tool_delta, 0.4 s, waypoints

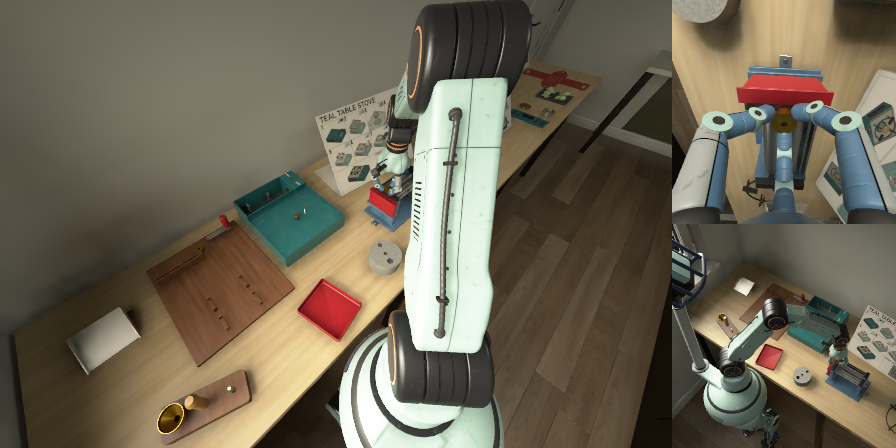R 168 551 598, 1 100 0, -28 0 96, 21, tips 0 -19 145, 17 8 145, -16 10 145. Base. Camera 700, 0 77 63, 100 0 0

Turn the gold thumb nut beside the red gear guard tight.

R499500499500499602485t500513494i481494490m517488489 B500500500
